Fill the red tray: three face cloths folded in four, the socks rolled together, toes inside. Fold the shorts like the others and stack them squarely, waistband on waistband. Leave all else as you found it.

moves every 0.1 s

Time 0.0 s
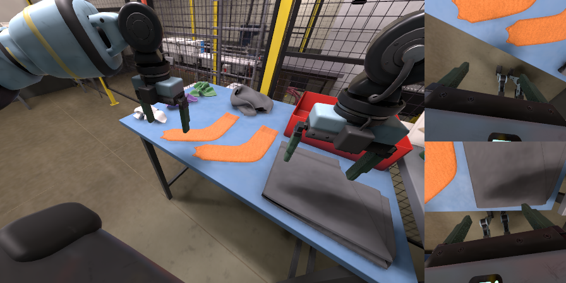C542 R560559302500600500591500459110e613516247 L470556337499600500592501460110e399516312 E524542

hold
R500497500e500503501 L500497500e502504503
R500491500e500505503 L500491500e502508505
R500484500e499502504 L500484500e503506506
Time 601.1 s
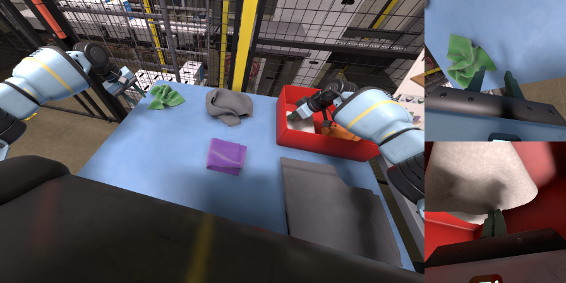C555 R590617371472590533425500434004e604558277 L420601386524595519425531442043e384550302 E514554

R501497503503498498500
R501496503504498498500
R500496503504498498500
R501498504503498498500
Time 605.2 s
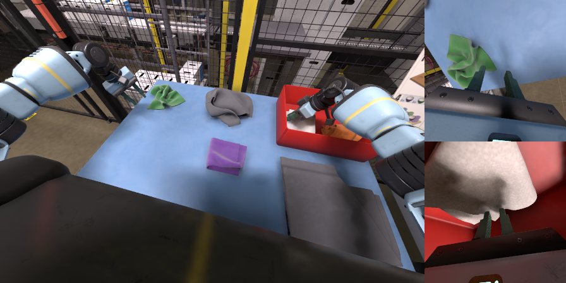C555 R592617373468589532430501428014e600557280 L420601386524595519425531442043e384550302 E514554

hold
R501501501500500500497
R501500501
R501500501500500500497
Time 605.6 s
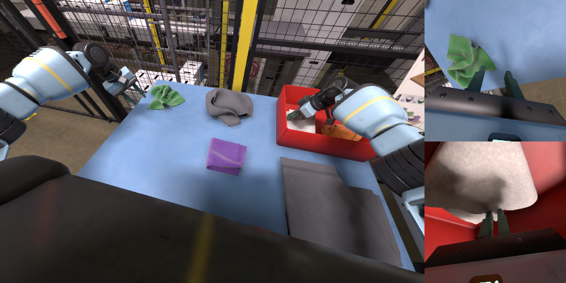C555 R592617374468589532430501428007e598557280 L420601386524595519425531442043e384550302 E514554

R501501502
R501501502500500500497
hold
R501501501
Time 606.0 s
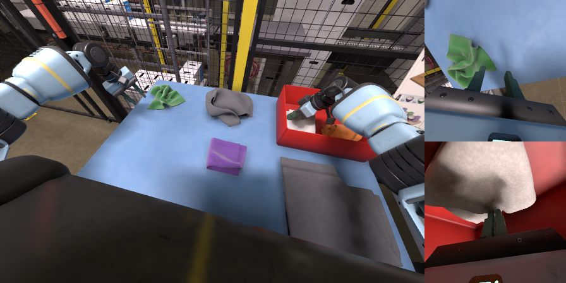C555 R593617374468589532430501428004e597556281 L420601386524595519425531442043e384550302 E514554

R501501502
hold
R501501501500500500490
R501501500
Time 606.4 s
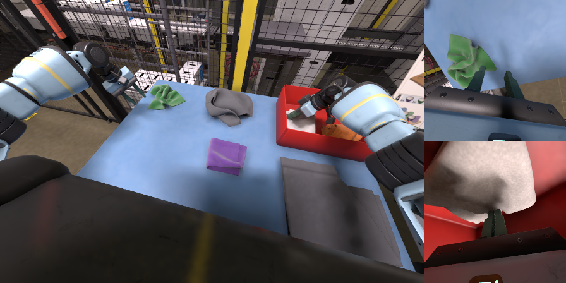C555 R593617375467589532430500428004e595556282 L420601386524595519425531442043e384550302 E514554

hold
hold
R501499501501502499500
R502497501502504498500
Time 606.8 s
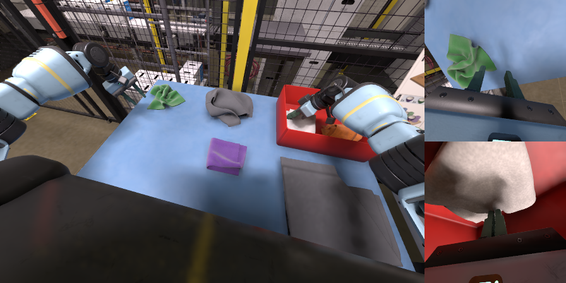C555 R593616375469589534429502430004e597556281 L420601386524595519425531442043e385550302 E514554

R502497501503504498500 L500500500
R502497502503504499500
R503498503502505500500
R505499503502505500500
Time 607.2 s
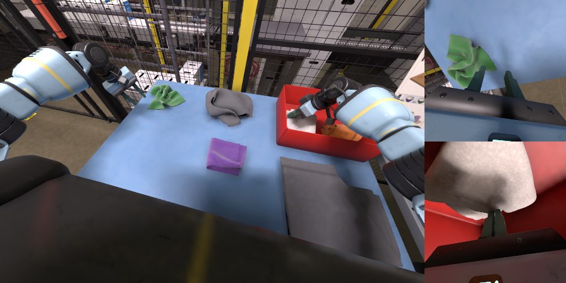C555 R594615376473588539424506435004e602557278 L420601386524595519425531442043e384550302 E514554

R506500503502505500500
R505500503501506501500
R504500503501506501500
R505500503502505500500
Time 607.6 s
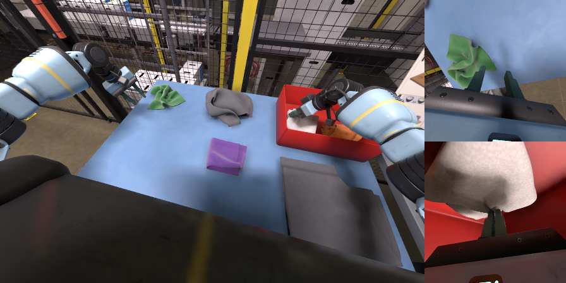C555 R597615377476587543419506441003e604557277 L420601386524595519425531442043e384550302 E514554

R503500502501503500500
hold
hold
hold
R497500498500498500500
